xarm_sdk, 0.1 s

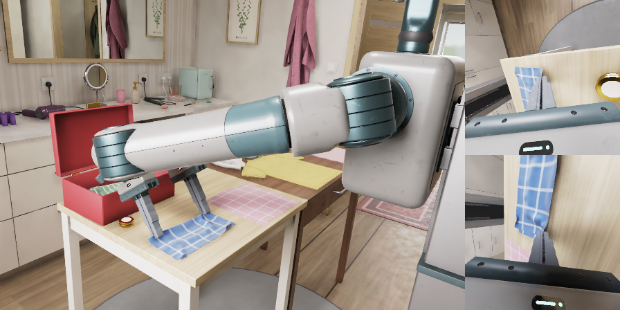R 551 49 20, -58 0 -82, 82 0 -58, 2. L 553 246 19, -57 0 -82, 82 -1 -57, 2. Base. Camera -111 859 534, 55 -78 -30, -80 -59 7
right.set_servo_cartesian([550.6, 48.7, 20.3, -144.8, 0.1, 89.9])
right.set_gripper_position(14)
left.set_servo_cartesian([553.4, 246.0, 19.2, -145.4, 0.3, 89.7])
left.set_gripper_position(13)
base.move(0.0, 0.0, 0.0)

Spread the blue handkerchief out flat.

right.set_servo_cartesian([549.5, 48.6, 21.4, -144.8, 0.1, 89.9])
right.set_gripper_position(0)
left.set_servo_cartesian([551.7, 245.8, 20.2, -145.4, 0.3, 89.7])
left.set_gripper_position(0)
base.move(-0.2, 0.1, 0.0)
